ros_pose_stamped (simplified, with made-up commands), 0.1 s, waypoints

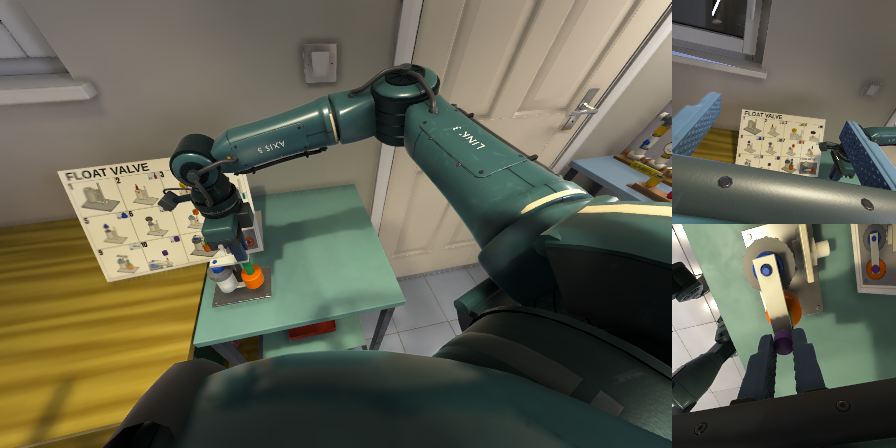R 460 -23 148, 0 0 -100, 95 -32 0, 16. L 286 355 564, 92 -39 -7, -39 -92 -1, 110. Base. Head -30 45. Camera 99 -41 535, 61 -35 -71, -50 -86 0
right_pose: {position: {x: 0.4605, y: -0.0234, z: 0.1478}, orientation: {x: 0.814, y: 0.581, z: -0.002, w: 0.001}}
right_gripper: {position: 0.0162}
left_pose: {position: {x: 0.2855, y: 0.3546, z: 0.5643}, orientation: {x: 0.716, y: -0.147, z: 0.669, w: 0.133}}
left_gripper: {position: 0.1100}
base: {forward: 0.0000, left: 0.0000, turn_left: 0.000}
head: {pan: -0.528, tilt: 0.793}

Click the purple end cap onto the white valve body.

right_pose: {position: {x: 0.4606, y: -0.0234, z: 0.1478}, orientation: {x: 0.813, y: 0.583, z: 0.001, w: -0.001}}
right_gripper: {position: 0.0329}
left_pose: {position: {x: 0.2856, y: 0.3546, z: 0.5645}, orientation: {x: 0.716, y: -0.147, z: 0.669, w: 0.133}}
base: {forward: 0.0003, left: 0.0003, turn_left: 0.000}
head: {pan: -0.526, tilt: 0.791}
